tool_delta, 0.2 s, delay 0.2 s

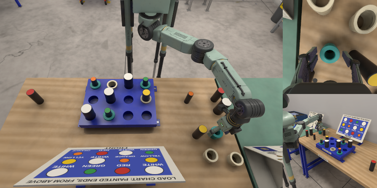R 398 721 252, 0 100 0, -96 0 -29, 75. Base. Camera 770, 3 84 54, 100 -3 0

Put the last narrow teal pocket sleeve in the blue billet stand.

R500500501500500500473 B500500500
